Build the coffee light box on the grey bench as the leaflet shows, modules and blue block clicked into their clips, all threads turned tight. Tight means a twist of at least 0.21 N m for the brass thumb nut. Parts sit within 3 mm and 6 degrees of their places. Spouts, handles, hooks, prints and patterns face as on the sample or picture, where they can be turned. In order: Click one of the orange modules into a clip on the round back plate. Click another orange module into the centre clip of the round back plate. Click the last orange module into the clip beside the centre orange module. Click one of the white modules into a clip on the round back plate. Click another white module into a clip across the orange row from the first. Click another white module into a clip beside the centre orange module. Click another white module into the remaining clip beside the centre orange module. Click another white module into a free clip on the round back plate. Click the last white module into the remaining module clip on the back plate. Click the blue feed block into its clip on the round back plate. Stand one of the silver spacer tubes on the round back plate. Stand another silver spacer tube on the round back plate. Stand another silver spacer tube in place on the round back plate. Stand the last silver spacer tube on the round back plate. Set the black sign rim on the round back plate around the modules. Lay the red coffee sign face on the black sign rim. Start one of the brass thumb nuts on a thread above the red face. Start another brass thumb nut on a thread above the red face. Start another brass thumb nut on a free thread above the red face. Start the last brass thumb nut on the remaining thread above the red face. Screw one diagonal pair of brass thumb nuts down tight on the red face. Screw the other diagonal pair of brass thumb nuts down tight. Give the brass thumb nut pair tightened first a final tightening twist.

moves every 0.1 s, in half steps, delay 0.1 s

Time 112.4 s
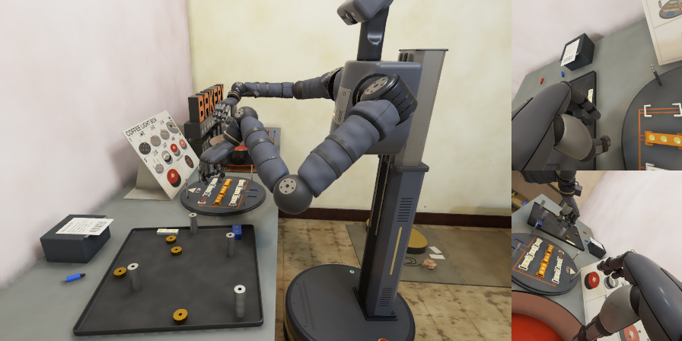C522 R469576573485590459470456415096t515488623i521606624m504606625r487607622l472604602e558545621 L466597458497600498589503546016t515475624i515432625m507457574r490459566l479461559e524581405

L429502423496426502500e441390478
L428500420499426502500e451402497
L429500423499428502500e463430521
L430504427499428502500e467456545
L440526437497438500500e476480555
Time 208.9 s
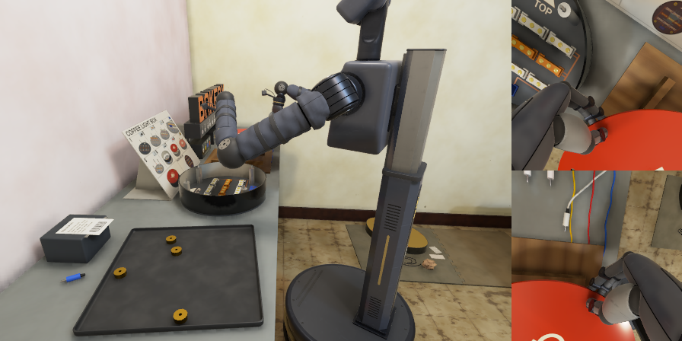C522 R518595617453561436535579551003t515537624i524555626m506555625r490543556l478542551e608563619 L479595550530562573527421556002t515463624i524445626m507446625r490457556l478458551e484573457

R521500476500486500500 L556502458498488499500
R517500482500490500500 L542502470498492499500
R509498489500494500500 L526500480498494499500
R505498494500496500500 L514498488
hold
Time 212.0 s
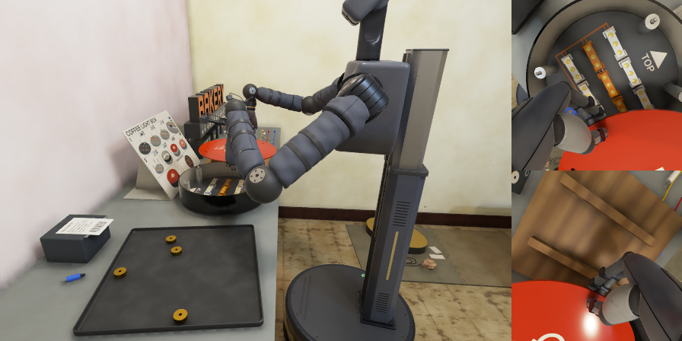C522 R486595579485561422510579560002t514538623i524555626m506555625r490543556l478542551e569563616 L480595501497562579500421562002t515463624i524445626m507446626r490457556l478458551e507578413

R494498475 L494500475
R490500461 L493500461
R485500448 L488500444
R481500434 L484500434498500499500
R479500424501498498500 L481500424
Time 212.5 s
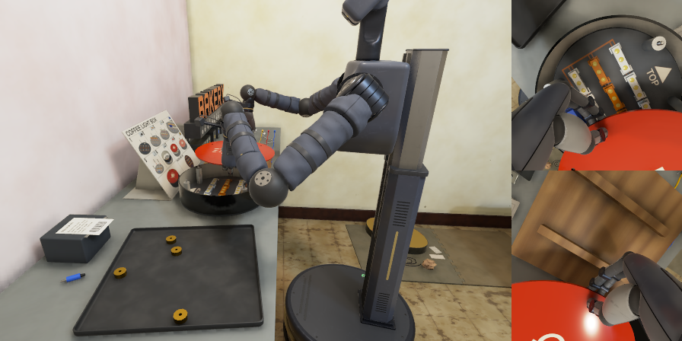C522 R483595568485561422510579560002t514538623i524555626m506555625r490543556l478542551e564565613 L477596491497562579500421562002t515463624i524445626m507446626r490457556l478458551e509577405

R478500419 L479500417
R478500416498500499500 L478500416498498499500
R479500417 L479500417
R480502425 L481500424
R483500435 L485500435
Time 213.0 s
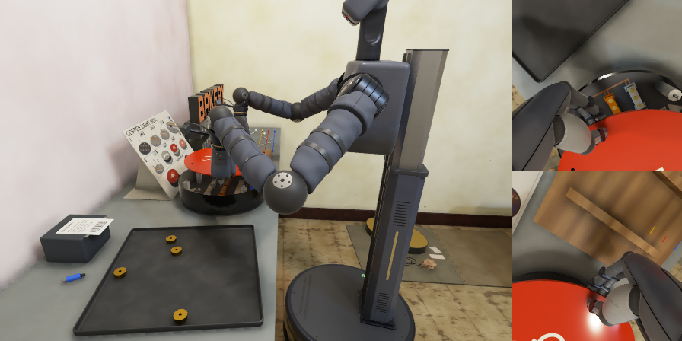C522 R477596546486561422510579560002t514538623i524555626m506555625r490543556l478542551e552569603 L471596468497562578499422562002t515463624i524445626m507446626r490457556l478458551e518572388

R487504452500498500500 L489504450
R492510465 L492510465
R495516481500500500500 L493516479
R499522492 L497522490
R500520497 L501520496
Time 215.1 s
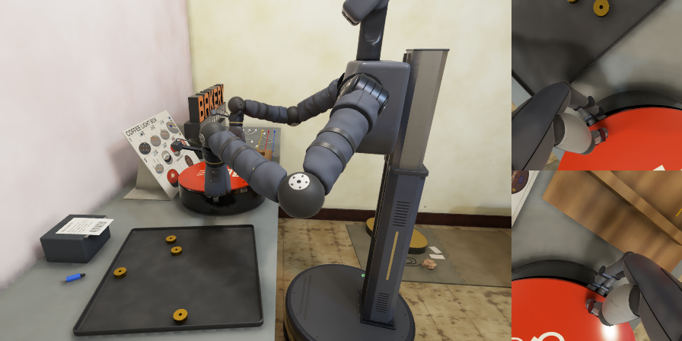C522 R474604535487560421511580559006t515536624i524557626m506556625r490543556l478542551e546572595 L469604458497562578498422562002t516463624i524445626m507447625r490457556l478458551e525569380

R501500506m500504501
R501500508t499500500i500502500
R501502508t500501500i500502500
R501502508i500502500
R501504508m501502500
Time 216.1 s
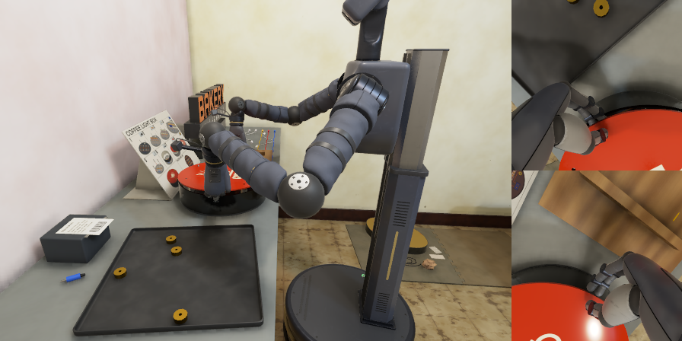C522 R475604538487561421511580559012t514534624i524561626m507561625r490542557l478541552e548572597 L469604458497562578498422562003t515464624i524445625m506447625r490457556l478458551e525569380

Rl500500504 L500498500t500503500i500496500m500497500
Rr500500504l500500502 L500498497t500504500i500496500m500496500
Rr500500502l500500502 L499498494
Rt501499501i500499500r500500502 L499500492t501500500m500497500
L499502492
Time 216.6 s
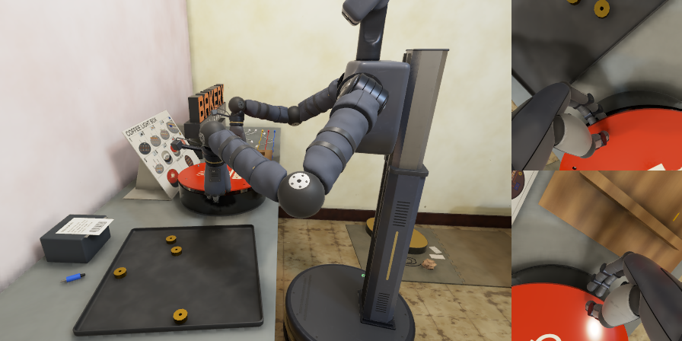C522 R475604538487561421511580559013t514534624i524561626m506561625r490541564l478540557e548572597 L469603457497562578498422562012t515468624i524441625m507442625r490457556l478458551e525569380

Rr500500502l500500501 L501502493
Rr500499501 L501502493t500499500i500498501m500498500
Rl501500501 L501504493
L499504494i500497501
Li500499500m500501500
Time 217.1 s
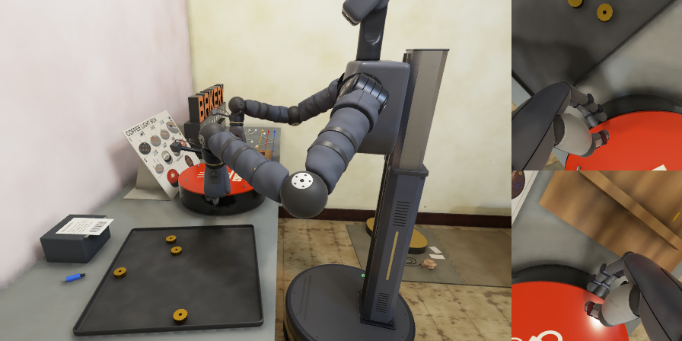C522 R475604538487561421511580560013t515533625i524560626m506561625r490540566l479540559e548572597 L469604455497562578498422562012t516467624i524439626m506440625r490457556l478458551e526568378

Rl500499501 Li500501500
Li500500499m500499500r500502504l501502502
Lt499500500r500501503l500501503
R500500503 L500498497r500502507l501502505
R500498510 L499496489
R502494517 L499492482r500501505l500500503
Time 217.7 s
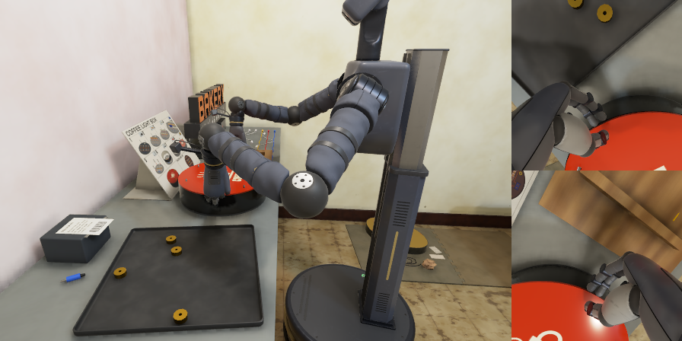C522 R475604538487561421511580560013t515533625i524560626m506561625r490540566l479539560e548572597 L469604455497562578498422562012t515467624i524439625m506440625r490458560l478460554e526568378

R502476514502498501500 L498470486r500501503l500500502
R502458507503496502500 L495446493498506503500r500500502
R503456502506490505500 L483448502494518511500l500500502
R506460499510482510500 L471464508491530518500r500500501
R508470499513474516500 L465480508493538522500l501500501
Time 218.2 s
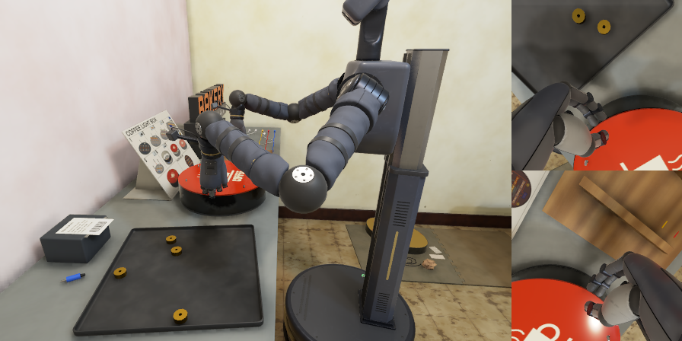C522 R475597541489562423507578562013t515533625i524560626m506561625r490540566l479539560e547569599 L467595452500564577505423564013t515467624i524439625m506439625r490460565l478460558e524564377

R508480499512470520500 L464486507494540526500
R510486497513468523500 L469488506496540527500
R512486497514466524500 L474488507494544526500l500501501
R512486497517462524500 L479488507490548528500
R511486496517458524500 L485486506488552531500
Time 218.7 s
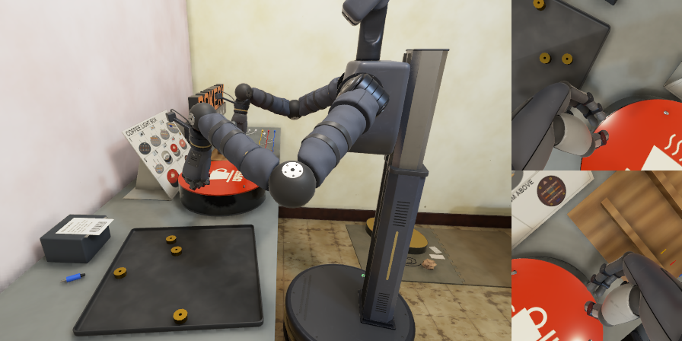C522 R478591541497571429474568569013t515533625i524560626m506561625r490540566l479539560e548566602 L458591454513570570546433558013t515467624i524439625m506439625r490460566l479460559e519563380

R512486497520456523500 L493484505487556533500e502482488
R514486496523454526500 L502484504485560534500
R515484494526450526500 L512484504484562536500
R515484494527448524500t500497500i500504500m500503500 L522484502483562535500t500505500i500496500m500495500
R517484495530448524500t500489500i500511500m500511500e505474517 L534484499478564534500t500512500i500489500m500489500
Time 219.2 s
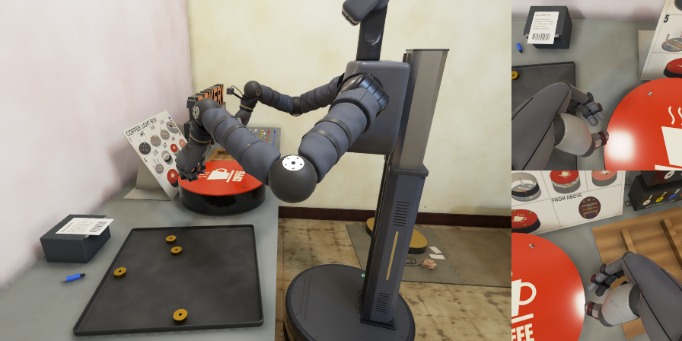C522 R482588540507584447431543559013t515533625i524560626m506561625r490540566l479539560e550562606 L458587454522584549588461527013t515467624i524439625m506439625r490460566l478461560e520559378

R518484494531448522500 L546484501475564534500
R519482492532448521500 L561484500474562533500t500507500
R519482492535450520500 L574484497474560530500t500502500
R519484492535454520500 L576486494475554528500m500499500
R518486494532458518500 L572488493479546527500
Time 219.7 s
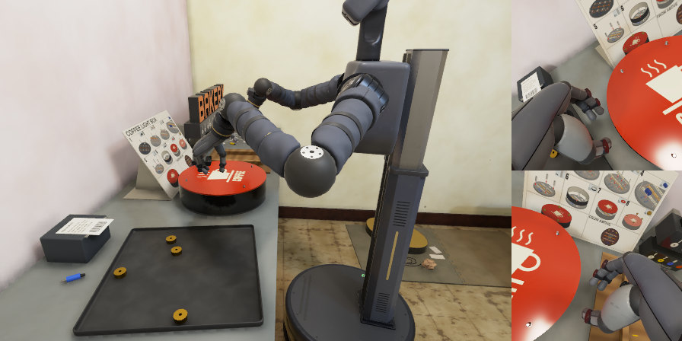C522 R487584540507598479404512525035t515522625i524571626m506572625r490540566l479539560e551556609 L472584453512598515596492474035t515478624i524428625m506429625r490460566l478461560e528552369

R515490494524468511500 L552490495485532519500
R508494496517480508500 L532494498491518511500
R503498500 L513498500496508505500
R500500500502498501500
hold
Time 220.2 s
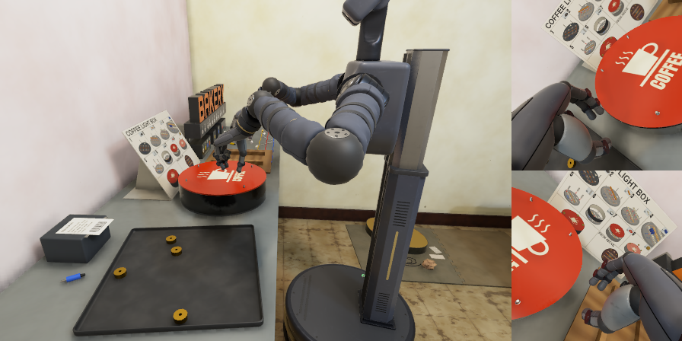C522 R490581540498600500400498500035t515522625i524571626m506572625r490540566l479539560e550553610 L484581451498600501587502450035t515478624i524428625m507428625r490460566l478461560e535543364

L500500500501500498500
hold
hold
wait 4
R500502500
hold
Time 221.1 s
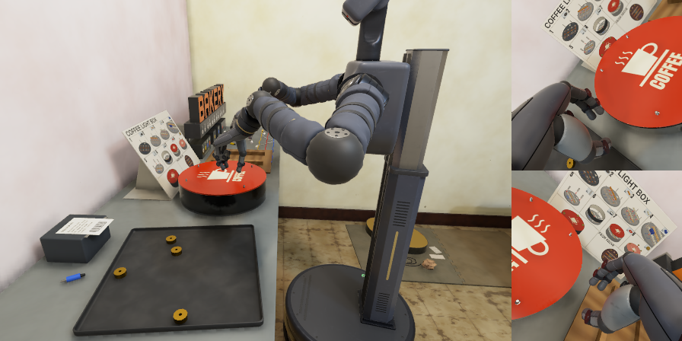C522 R490581539498600500400498500035t515522625i524571626m506572625r490540566l479539560e551553610 L483582451499600501587502450035t515478624i524428625m507428625r490460566l478461560e535543363

R500500500
hold
R502492501 L495502496
R500482503500498500500 L486506489500498500500
R501476518500490503500 L469512475500496500500
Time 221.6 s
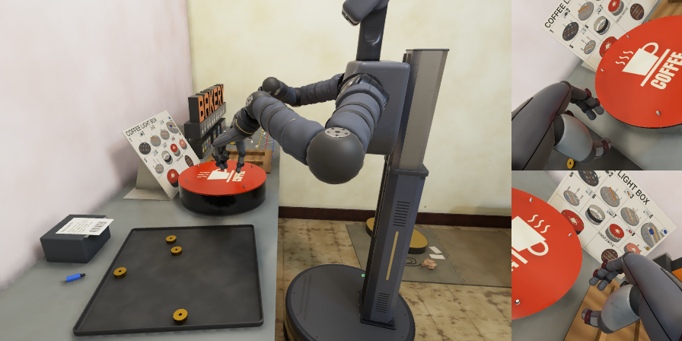C522 R490581540498600500400498500035t515522625i524571626m506572625r490540566l479539560e550552610 L483582451499600501587502450035t515478624i524428625m507428625r490460566l478461560e535543363

R498474544500478510500 L450518460500494500500
R498482573498464516500 L431524448499492502500
R501494598495452519500e634476569 L420530439499490502500
R502500604494450521500e640470558 L420530439500488500500
R501500595491454521500e611466534 L428526446500490500500
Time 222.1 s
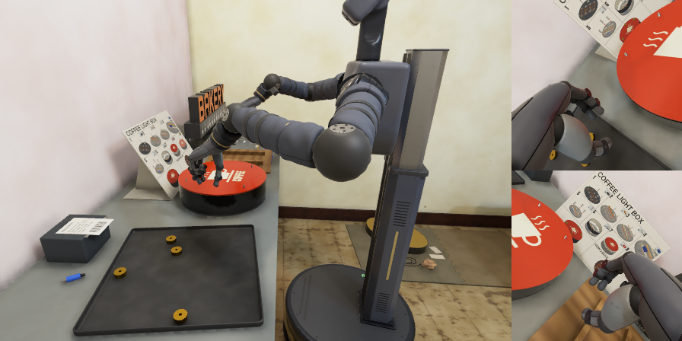C522 R489576557486599496406486469035t515522625i524571626m506572625r490540566l479539560e570548622 L465588437499600501590501457035t515478624i524428625m507428625r490460566l478461560e537541362

R498500586491458518500 L436524449499492502500
R496500582490462515500 L441528453499492502500
R496500579490464513500 L444532458499492502500
R496502579490462513500e512524497 L447538460499492502500
R497502577489462514500e498536493 L456552468500494500500
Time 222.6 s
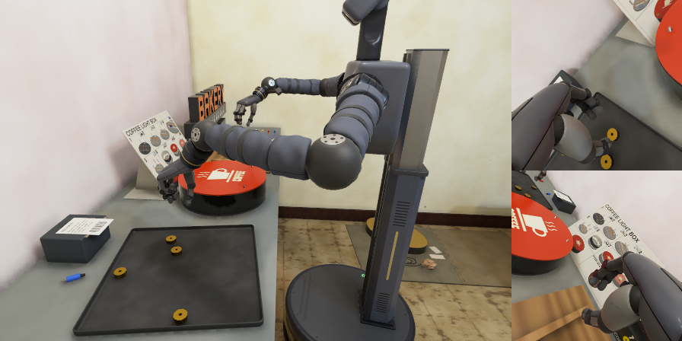C522 R488576580476595479427469440035t515522625i524571626m506572625r490540566l479539560e591543628 L448596424499600500593501464035t515478624i524428625m507428625r490460566l478461560e535546364

R498502573487462513500 L469570478500496500500
R498500557490468510500 L483566486
R499500537495480506500 L494544495
R499500520498490503500 L501524498
hold
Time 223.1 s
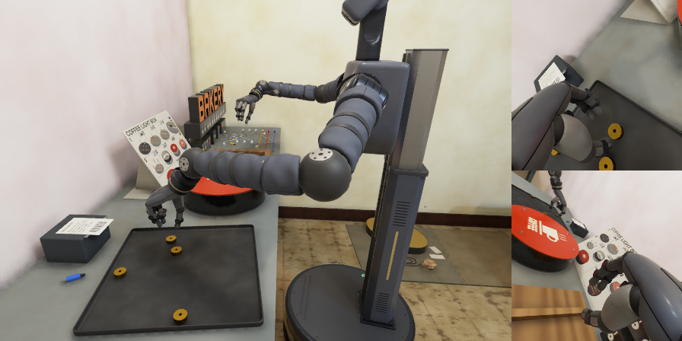C522 R487576595475590464449457426035t515522625i524571626m506572625r490540566l479539560e587550626 L442611420499600500594501466035t515478624i524428625m507428625r490460566l478461560e532553367

R502500501
hold
L500500500
L500510500
L499524502
L496536502
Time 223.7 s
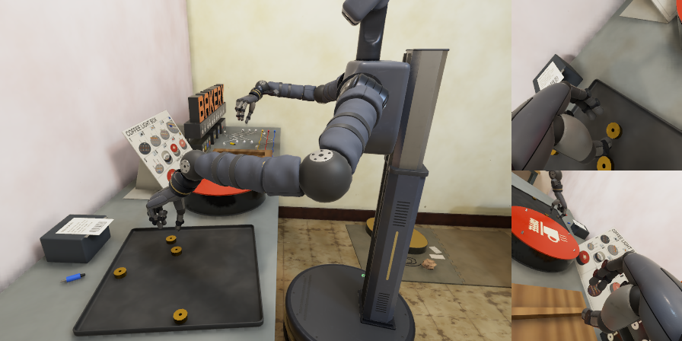C522 R487576596476590464449456426035t515522625i524571626m506572625r490540566l479539560e586551626 L443613420499600500594501466035t515478624i524428625m507428625r490460566l478461560e532554367

L497540500502500501500
L500534500
L500524500t500499500m500501500
L500516500t500495500i500504500m500505500
L500510500
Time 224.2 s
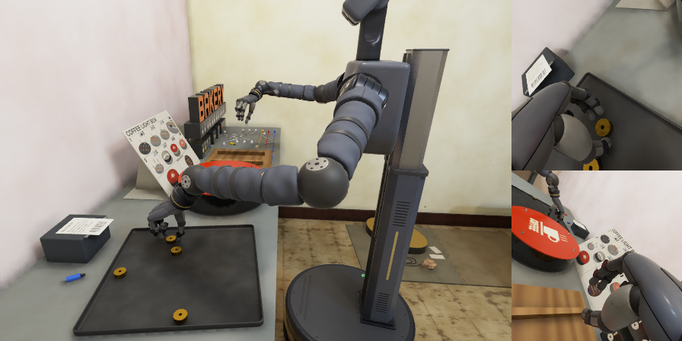C522 R487576596476590464449457426035t515522625i524571626m506572625r490540566l479539560e586551626 L442622420498600501594502466035t515478624i524428625m507428625r490460566l478461560e532558369

Lt500495500i500504500m500505500
Lt500496500i500504500m500505500
Lt500496500i500504500m500505500
Lt500496500i500504500m500505500
Lt500499500i499500500m500501500
